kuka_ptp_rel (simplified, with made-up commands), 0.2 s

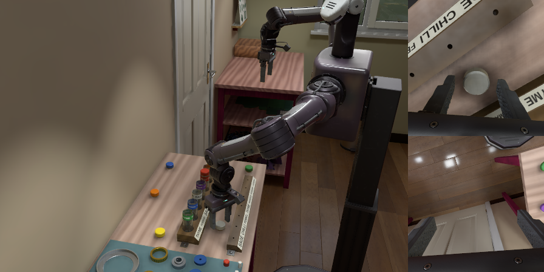R joints 162 56 -146 118 -84 34 135, 397 -320 366, 0 0 -100, 0 100 0, 110. L joints 88 78 -124 111 -56 -13 90, 341 372 30, 0 0 -100, 49 87 0, 56. Torso joints 866. Base. Camera -45 1392 912, 36 -82 -44, -91 -41 1

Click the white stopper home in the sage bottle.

R: PTP_REL {A1 0.20, A2 -0.05, A3 0.05, A4 -0.07, A5 -0.21, A6 0.20, A7 -0.13}
L: PTP_REL {A1 -0.71, A2 -0.12, A3 0.33, A4 -0.13, A5 0.35, A6 -0.19, A7 -0.07}
SET_torso({t1 -1.6})
